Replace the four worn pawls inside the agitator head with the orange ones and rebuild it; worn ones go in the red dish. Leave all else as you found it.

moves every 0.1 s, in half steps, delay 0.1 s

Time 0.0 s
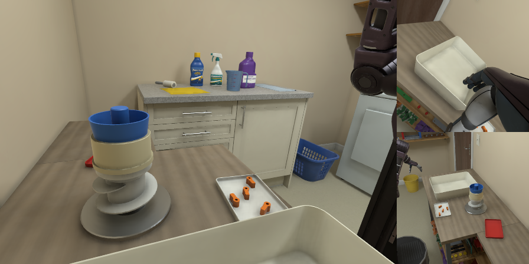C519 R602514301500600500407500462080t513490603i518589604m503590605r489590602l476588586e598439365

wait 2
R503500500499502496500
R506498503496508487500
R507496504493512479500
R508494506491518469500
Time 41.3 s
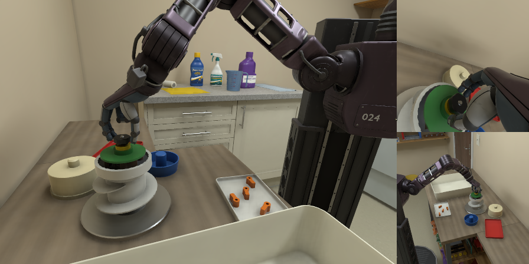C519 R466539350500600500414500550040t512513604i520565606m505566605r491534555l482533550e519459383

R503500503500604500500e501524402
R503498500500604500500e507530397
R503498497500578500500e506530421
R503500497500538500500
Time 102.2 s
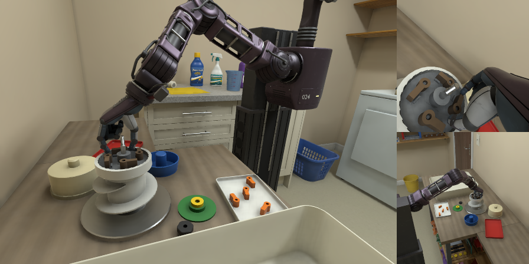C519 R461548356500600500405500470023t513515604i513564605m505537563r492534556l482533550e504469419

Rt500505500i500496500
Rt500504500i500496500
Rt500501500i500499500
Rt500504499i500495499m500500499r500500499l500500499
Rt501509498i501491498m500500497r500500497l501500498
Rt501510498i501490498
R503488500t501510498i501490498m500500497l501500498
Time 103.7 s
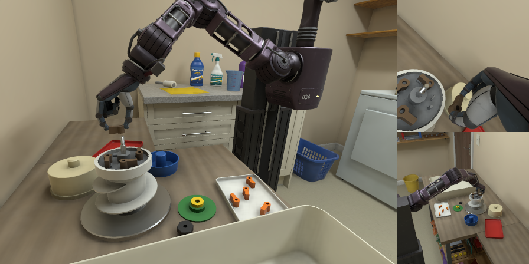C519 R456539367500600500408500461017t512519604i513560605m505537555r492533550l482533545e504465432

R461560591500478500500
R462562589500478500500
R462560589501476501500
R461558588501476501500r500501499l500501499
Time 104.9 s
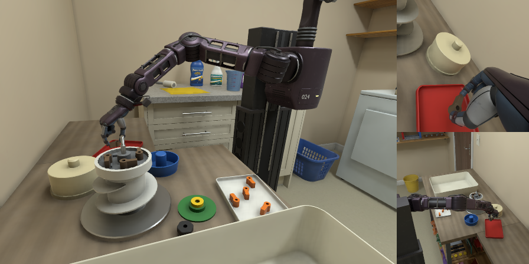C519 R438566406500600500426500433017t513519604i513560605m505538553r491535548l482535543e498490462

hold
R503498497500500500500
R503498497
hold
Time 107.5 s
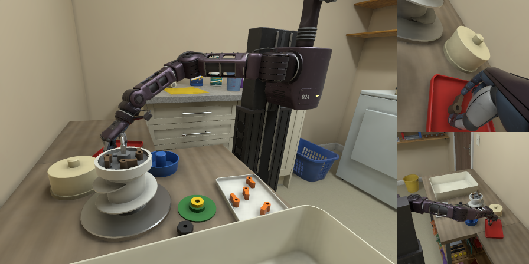C519 R438578404500600500439500421024t512514604i512565605m505537556r491534549l482534544e497506464

R504482499m500499506r500499503l500499503
R506460497m500500505r500500502l500499502
R518446493500498500500r500501503l501500501
R534444486500496500500
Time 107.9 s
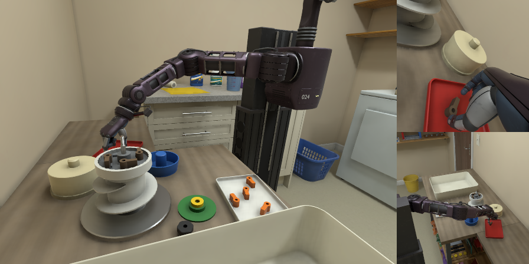C519 R439572404500600500439500421025t512513604i512565605m505536562r492534552l482533547e497501465

R557454474500492500500r500500504l501500501
R579466463500490500500r500500502l500500501
R592476456500490500500l500500501e508416475
R596480455500490500500l500500501e510408456
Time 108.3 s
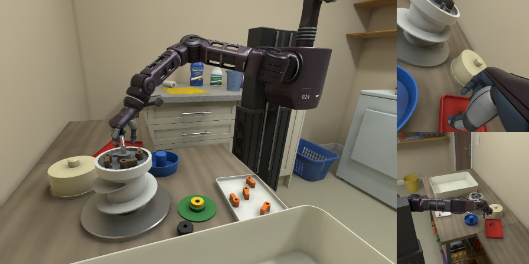C519 R453564397500600500444500417025t512513604i512565605m505536562r492534555l482533548e499486464

R600486453500488500500l500500501e511422452
R606490453500488497500l500500501e507470484
R606494453500488497500l500500501
R602496455499488499500
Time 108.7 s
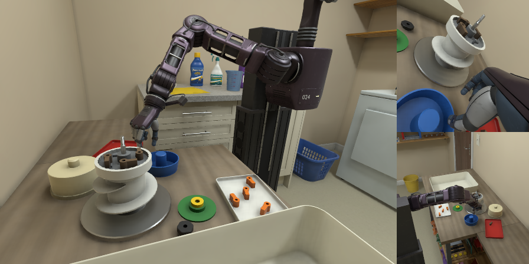C519 R474562388500600501451501413025t512513604i512565605m505536562r492534555l482533549e501478460

R599498455499488501500l501500501
R599500452500488500500
R600500450500488500500
R600500453500488500500
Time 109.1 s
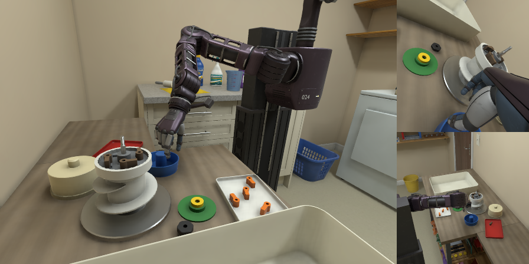C519 R494562379500600500459500409025t512513604i512565605m505536562r492534555l482533550e498486459

R602500455500488500500
R599500455500490500500
R588500460500490500500
R569500467500492500500
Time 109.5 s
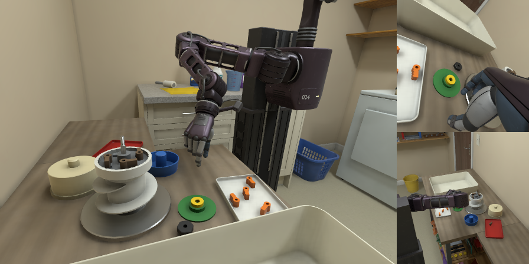C519 R515562369499600500466500406025t512513604i512565605m505536562r492534555l482533550e494492449

R545500480
hold
hold
hold
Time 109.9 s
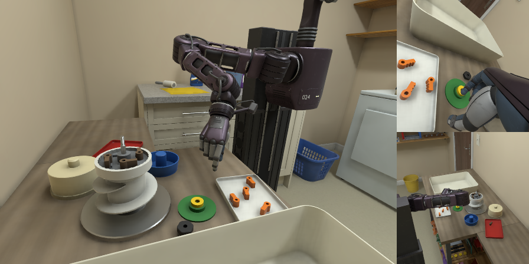C519 R519562367499600500467500405025t512513604i512565605m505536562r492534555l482533550e494493444

hold
R520508494499492496500
R538518487500482492500e496516484
R555528482499474487500
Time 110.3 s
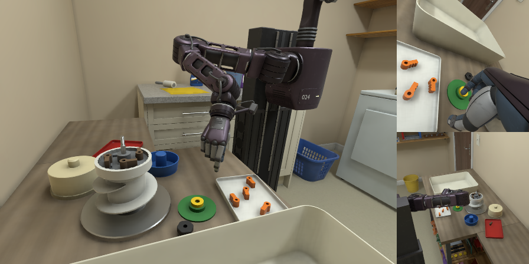C519 R522563366502600500473500404025t512513604i512565605m505536562r492534555l482533550e493495443

R564532482499472487500
R566532482497472486500
R562532483497474489500
R544538487497482492500
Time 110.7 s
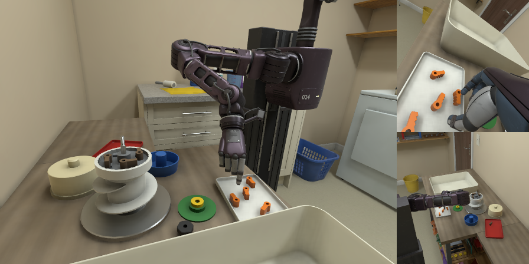C519 R535570363511599500492500400025t512513604i512565605m505536562r492534555l482533550e493499435

R524542493499490496500
R508536497500496497500
R506528500
R503514500
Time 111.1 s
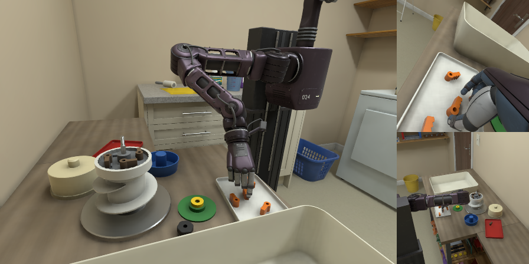C519 R538578362514599500497500400025t512513604i512565605m505536562r492534555l482533550e493502430

hold
hold
R501500501
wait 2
Rt500505500i500495500
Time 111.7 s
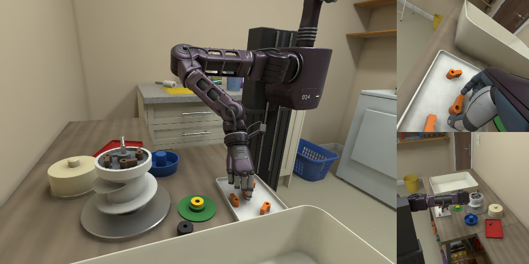C519 R538578362514599500497500400025t512513604i512565605m505536562r492534555l482533550e493502430

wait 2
Rt500504500i500496500
Rt500504500
Rt500502500i500498500
Rt501506499i501494499m500500498r500500498l500500499
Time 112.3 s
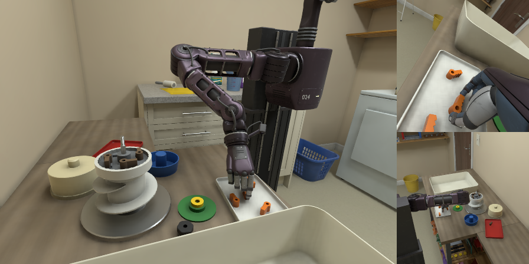C519 R538578362514599500497500400018t512518604i512561605m505536562r492534555l482533550e493502430

Rt501509498i501491498m500500497l500500498
R501490499r500500497
R500470500t500510498i501489498m500500497l501500498
R497456500m500500497r500500498l501500498
R492452500r500500498
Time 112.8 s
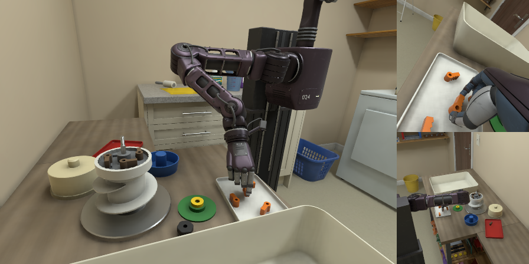C519 R537573362514599500497500400017t512518604i512560605m505536558r492534552l483533547e493500432

R479454499500508500500t501510498m500500497r500500498l500500498
R466454497500520500500
R449452497500528500500m500500498r500500498l500500498e501490538
R435452497500534500500e501488541
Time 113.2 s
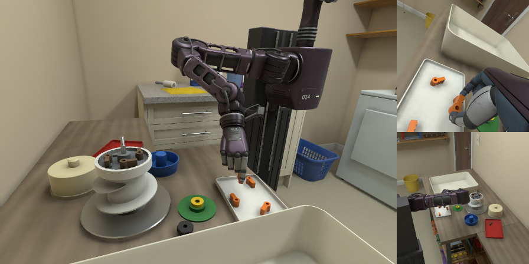C519 R529562361514599498482500402017t512518604i512560605m505537555r492534550l482533545e493496438

R425452496500538500500m500501498r500501498l500501498e503484537
R421452494499540501500e504482530
R419452493499540501500e504486527
R421452494501538501500e504488516
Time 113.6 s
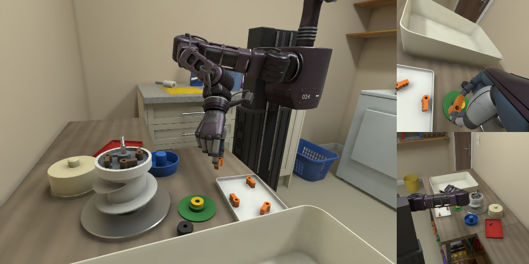C519 R514554360513599494459500409017t512518604i512560605m505537553r492535548l482534543e494492445

R421452494501538501500r500501499l500501499
R419452496500540500500
R421452494499540501500
R421450494499540501500
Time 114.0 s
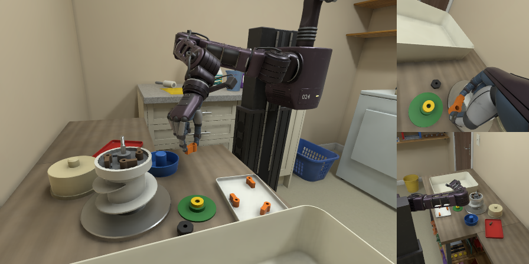C519 R497544359511599491435500424017t512518604i512560605m505537553r492536547l482535542e495490447

R421450494501538501500
R421452494501538501500
R422454493501540501500
R422456493499540501500
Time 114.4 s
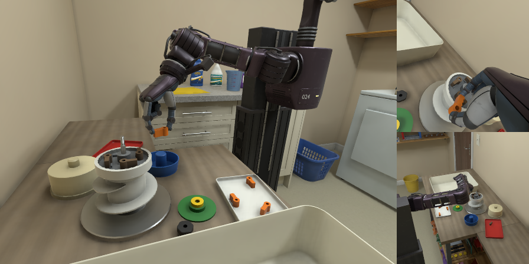C519 R480534358508599489417501444017t512518604i512560605m505537553r492536547l482535542e495487444

R424462494499538501500e503484472
R425474496500536503500e504480465
R436496496501532501500
R456522496500524500500
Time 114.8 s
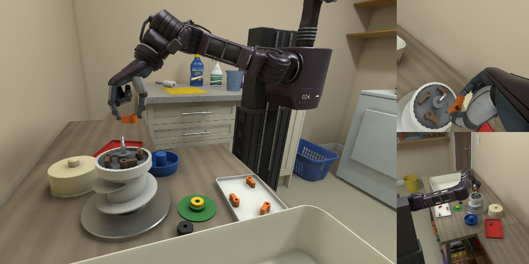C519 R465529357505599487406501467017t512518604i512560605m505537553r492536547l482535542e495484438

R475532497499512501500
hold
R500504500500502503500
hold
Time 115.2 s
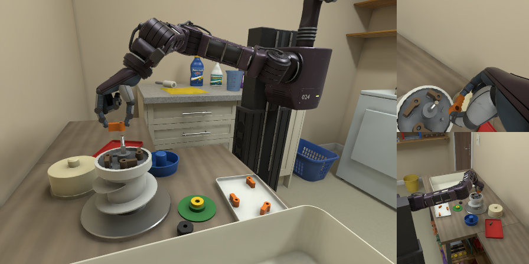C519 R461533356504599487404500473017t512518604i512560605m505537553r492536547l482535542e495485436

hold
R506526500499498504500
R507550501497496506500
R506554503497496506500
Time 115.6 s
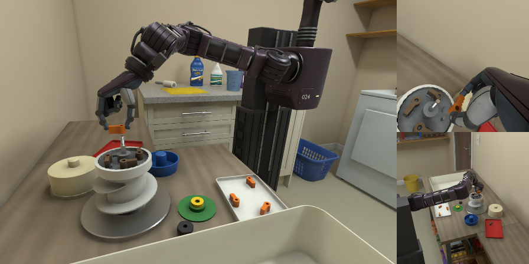C519 R461538356502599486404497472017t512518604i512560605m505537553r492536547l482535542e495486437

R504542501499498504500
R503532500
R503526500
R503520500
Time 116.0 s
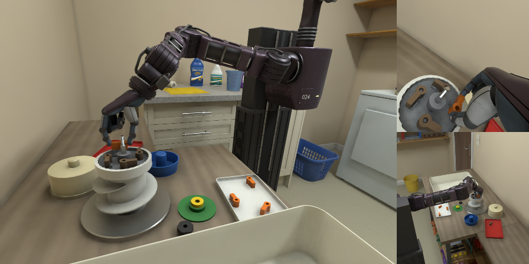C519 R461546357500599485404496471017t512518604i512560605m505537553r492536547l482535542e495488436

R503518500
hold
hold
hold
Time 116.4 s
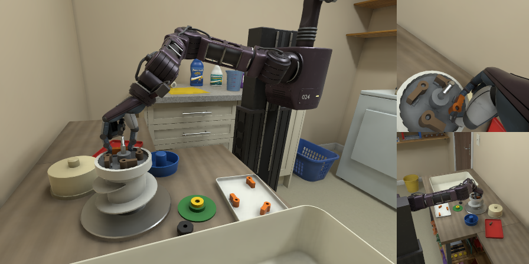C519 R461548357500599485404496471017t512518604i512560605m505537553r492536547l482535542e495488436

Rt500507499i501492499
Rt500503500i500497500
Rt500499500i500501500
Rt500497500i500503500
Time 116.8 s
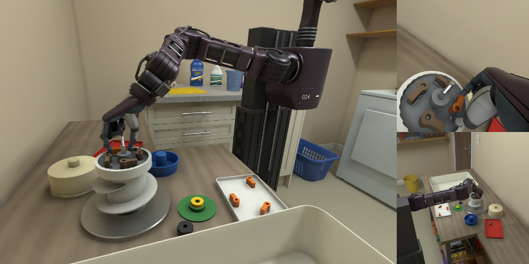C519 R461548357500599485404496471019t512517604i512561606m505537553r492536547l482535542e495488436

Rt500495500i500505500
hold
Rm500499503r500500501l500499502
Rm500500505r500497503
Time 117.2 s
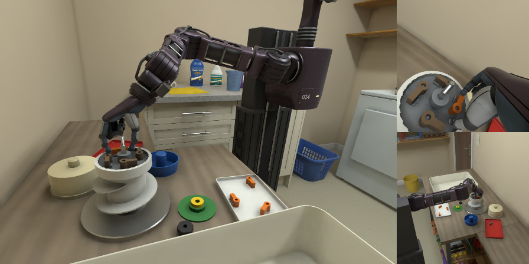C519 R461548357500599485404496471025t512513604i512565606m505537553r492536547l482535543e495488436

Rm500500505r500499505l500498505
Rm500500505r500499503l500500503
R503494500m500500504r500500502l500500502
R504476499m500500504r500500502l500500501
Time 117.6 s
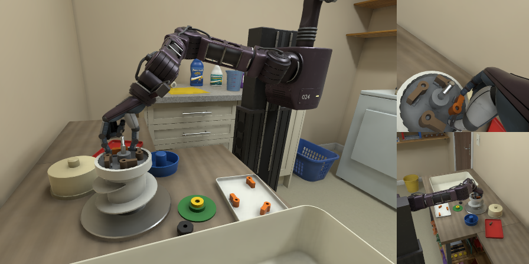C519 R461548357500599485404496471026t512513604i512565606m505537560r492534552l482534547e495488436

R504454496501500501500l500500501
R510436484511500503500r500500503l501499503
R517430475521500504500
R521444470524498504500l500500501e511478446
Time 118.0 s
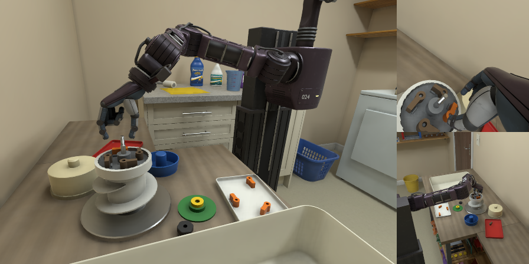C519 R463535353498600495404496471026t512513604i512565606m505537562r492534555l482533549e495486432

R518460473521498504500l500500501e514474449
R520480472521500504500e515482442
R521496467523500506500e515496434
R524516465527498507500e517508426
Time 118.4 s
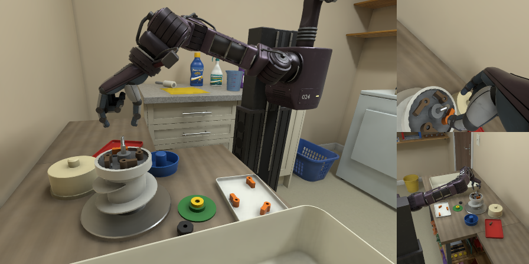C519 R466532349495600508405498470026t512513604i512565606m505537562r492534555l482533550e499482420

R524530465527498507500e521508425
R523538469525498506500e525506426
R518538473521500504500e527506433
R513526484514500503500e517510458
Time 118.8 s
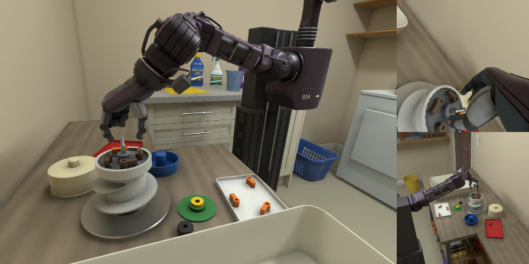C519 R470538343491596526405500469026t512513604i512565606m505537562r492534555l482533550e503483406

R506510494e507506482
hold
hold
hold
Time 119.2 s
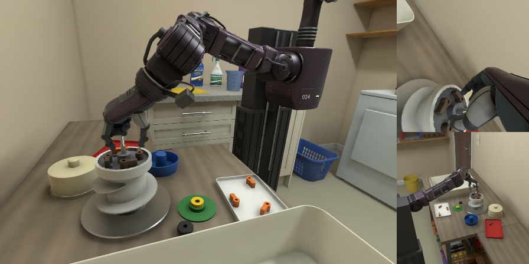C519 R471540342491595528405500469026t512513604i512565606m505537562r492534555l482533550e504483404

hold
R501522501499504501500e503504494
R501542501499506501500e504510484
R501544501e504512484
R503532500500502500500e503512489
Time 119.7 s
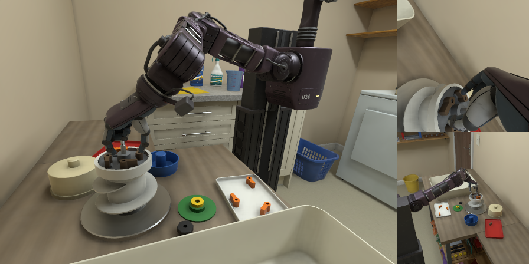C519 R471545342491596528404500471026t512513604i512565606m505537562r492534555l482533550e505484402

R503518503e503504494
hold
Rt501500500
hold
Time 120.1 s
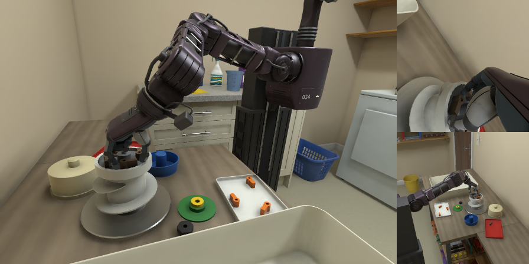C519 R471548342491596528404500472026t512513604i512565606m505537562r492534555l482533550e505484401

hold
Rt501505500i501494500
hold
Ri500494500
R500502500500500500500t501505500i500494500
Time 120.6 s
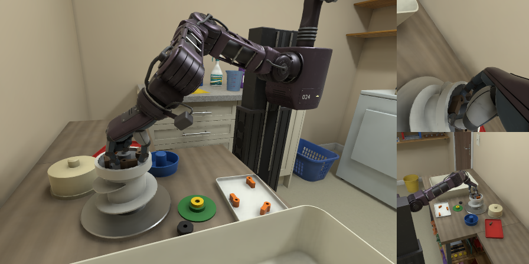C519 R471549342491596528404500472020t513516604i513560606m505537562r492534555l482533550e505485401

R503498500t500499500i500498500
Rt500504500i501495499
Rt500509498i501491497m500500497r500500498l500500498
Rt501512498i501490497l501500498
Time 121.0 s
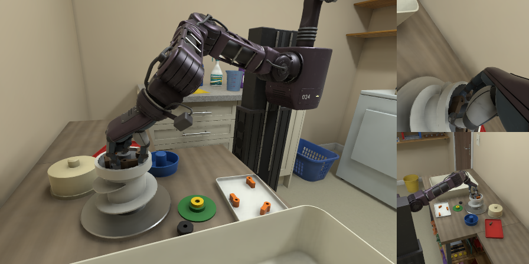C519 R471549342492596528404500472018t512517605i513559605m506537562r492534555l482533550e505485401

R501490501t501512498i501489498r500500497
R501474501i501489498m500500497l501501498e508478497
R501454501r500500498e518458496
R501432501m500500497r500500498l500500498e527442496
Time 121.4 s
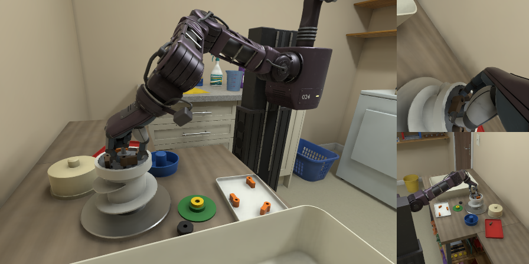C519 R471543342492596528404500472017t513517605i512558605m506537558r492534552l483534547e507480401

R501416504e533434499
R499406510m500500497r500500498l500500498e538428501
R489422528e534432514
R475458557500498500500m500500498r500500498l500500498e510450538
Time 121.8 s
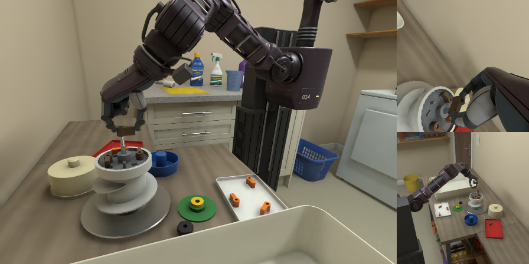C519 R469526345491596528404500472017t513517605i512558605m506537555r492534550l482533545e514466402

R462498581500496500500e489470559
R455528593501496499500m500501498r499501498l500501499e477486565
R453546595500496500500e477494559
R456554589500496500500
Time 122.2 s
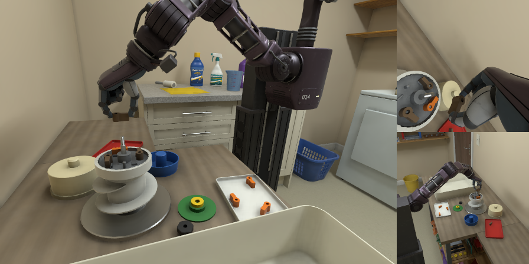C519 R461531361491596527405500469018t513517605i512558605m506538553r492534548l482534544e511461415

R458560588501496501500
R459560586501496501500t500511498r500501499l500501499
R459560586500496500500
R458560588500496500500
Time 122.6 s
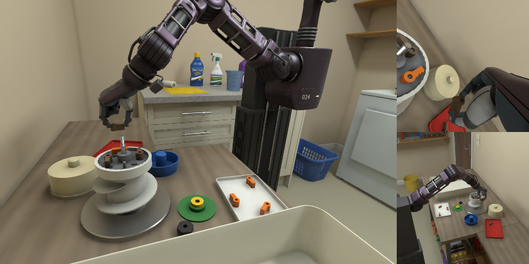C519 R451544379490596527406500466018t512518604i512558605m506538552r491535547l482535543e507462423

R458560588
R459560586501496501500
R461560585
R459560586500496500500
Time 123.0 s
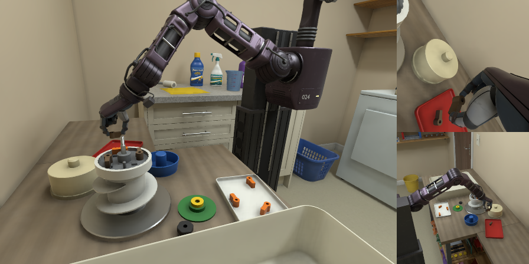C519 R442556397489596527407500463018t512518604i512558605m506538552r492535547l482535543e504467428

R462562581
R468566569501498501500
R477568548501498501500
R490566524
